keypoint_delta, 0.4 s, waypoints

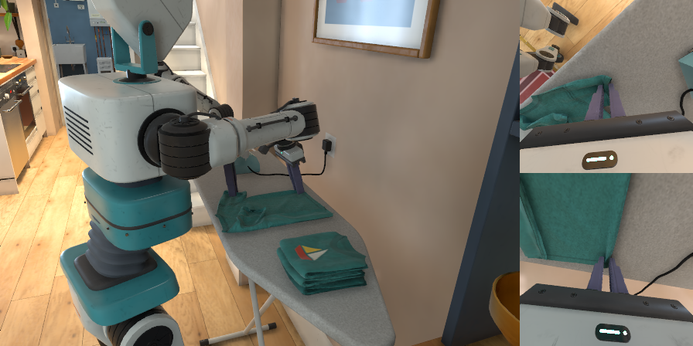R 143 538 1188, 29 95 12, -38 0 93, 13. L -78 539 1159, 14 99 -2, 17 0 98, 13. Base. Camera 1434, 1 38 93, 100 -2 0

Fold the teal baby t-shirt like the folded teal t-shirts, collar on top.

R503503496496501506501501494 L499503497499500494501500504 B500500500
